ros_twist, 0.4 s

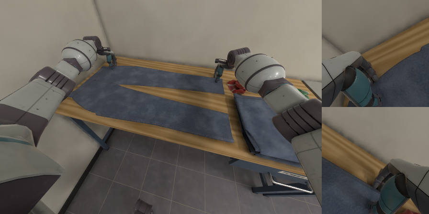R 1056 -60 821, 0 1 -100, 98 18 0, 37, tips 21 29 153, 30 86 154, 6 86 154. L 862 803 821, -1 0 -100, -94 -34 1, 37, tips 21 -29 153, 30 -87 154, 6 -86 154. Base. Head 25 50. Camera 222 32 1319, 58 27 -76, 42 -91 0

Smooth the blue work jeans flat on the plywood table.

right_twist: {linear: {x: -0.010, y: -0.002, z: -0.001}, angular: {x: 0.00, y: 0.00, z: 0.00}}
right_gripper: {position: 0.026}
right_thumb: {thumb_x: 0.000, thumb_y: 0.008, thumb_z: 0.000}
right_index: {index_x: 0.000, index_y: -0.013, index_z: 0.000}
right_middle: {middle_x: 0.000, middle_y: -0.016, middle_z: 0.000}
left_twist: {linear: {x: -0.009, y: -0.004, z: 0.001}, angular: {x: 0.00, y: 0.00, z: 0.00}}
left_gripper: {position: 0.024}
left_thumb: {thumb_x: 0.001, thumb_y: -0.013, thumb_z: 0.000}
left_index: {index_x: 0.000, index_y: 0.015, index_z: 0.000}
left_middle: {middle_x: 0.000, middle_y: 0.017, middle_z: 0.000}
cmd_vel: {linear: {x: 0.000, y: 0.000}, angular: {z: 0.000}}
head: {pan: 0.00, tilt: 0.00}
